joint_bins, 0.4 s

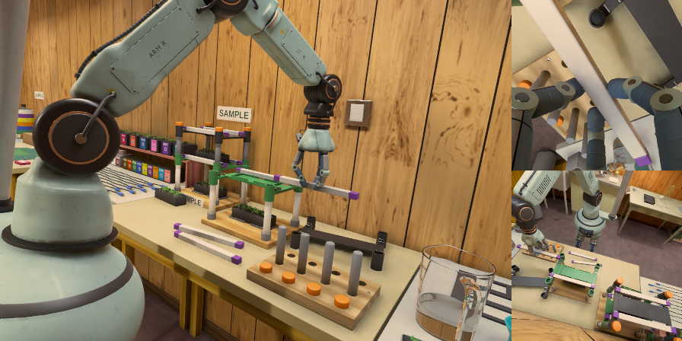R joints 17 28 87 3 57 40, 511 -162 213, 1 0 -100, 53 -85 1, 25, tips 0 -21 146, 17 10 147, -19 10 147. Torso joints 270. Base. Camera -255 -554 401, 78 60 -19, 62 -78 8

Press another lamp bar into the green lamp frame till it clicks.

92 115 143 121 123 169 18 128 128 128 128 128 128 128 128 128 128 128 128 128
